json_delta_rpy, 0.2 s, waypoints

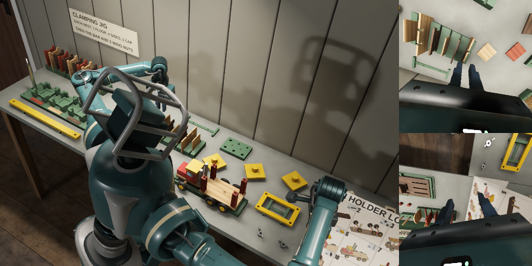R 389 -401 1043, 1 0 -100, 69 72 1, 56. L 350 413 960, 0 -1 -100, -57 82 -1, 16. Base. Camera -234 -693 1983, 43 59 -68, 83 -55 4

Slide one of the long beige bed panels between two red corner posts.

{"right": {"position": {"x": -0.1, "y": 0.0, "z": 0.0}}, "left": {"position": {"x": 1.1, "y": 3.1, "z": -38.0}, "rotation": {"roll": 0.3, "pitch": 0.0, "yaw": -8.0}}, "base": {"forward": 0.0, "left": 0.1, "turn_left": 0.0}}
